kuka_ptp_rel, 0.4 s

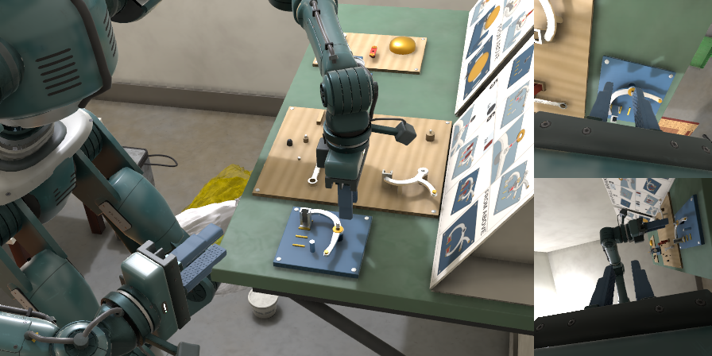R joints 77 72 -94 91 6 58 -19, 487 -232 993, 22 97 1, 0 1 -100, 25. L joints 89 13 -97 67 92 -82 -115, 550 51 849, 1 -1 -100, 20 -98 1, 30. Torso joints 325. Base. Camera 892 -768 1641, -39 66 -64, 89 45 -8

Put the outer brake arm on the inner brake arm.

R: PTP_REL {A1 0.34, A2 0.20, A3 0.08, A4 0.18, A5 -0.10, A6 0.00, A7 0.44}
L: PTP_REL {A1 1.31, A2 7.76, A3 -1.12, A4 -5.57, A5 1.99, A6 -0.03, A7 7.64}
SET_torso({t1 -3.2})
